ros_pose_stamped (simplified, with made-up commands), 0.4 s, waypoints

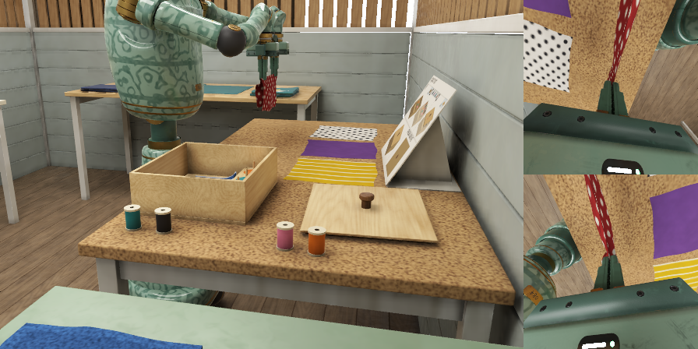R 375 64 1045, 1 0 -100, 100 -2 1, 2. L 379 245 1043, 0 0 -100, -100 2 0, 2. Base. Camera 774 -1651 1202, -22 93 -29, 97 23 0
right_pose: {position: {x: 0.3749, y: 0.0641, z: 1.0448}, orientation: {x: 0.715, y: 0.699, z: 0.005, w: 0.002}}
right_gripper: {position: 0.0019}
left_pose: {position: {x: 0.3790, y: 0.2446, z: 1.0432}, orientation: {x: -0.699, y: 0.715, z: -0.001, w: 0.001}}
left_gripper: {position: 0.0018}
base: {forward: 0.0000, left: 0.0000, turn_left: 0.000}

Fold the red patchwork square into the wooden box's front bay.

right_pose: {position: {x: 0.3753, y: 0.0635, z: 1.0439}, orientation: {x: 0.715, y: 0.699, z: 0.005, w: 0.002}}
right_gripper: {position: 0.0017}
left_pose: {position: {x: 0.3790, y: 0.2441, z: 1.0433}, orientation: {x: -0.699, y: 0.715, z: -0.001, w: 0.002}}
left_gripper: {position: 0.0001}
base: {forward: -0.0006, left: -0.1095, turn_left: -0.004}
